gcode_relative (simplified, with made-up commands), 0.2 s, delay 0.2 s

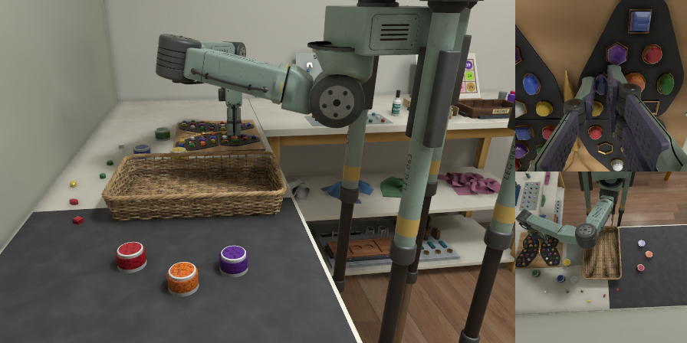R 372 -479 35, 0 0 -100, 8 100 0, 12. Base. Camera 562 775 437, -19 -90 -40, -98 21 0

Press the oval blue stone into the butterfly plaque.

G91 G1 X0.0 Y0.0 Z0.0 A0.0 B0.0 C0.0 S27.5
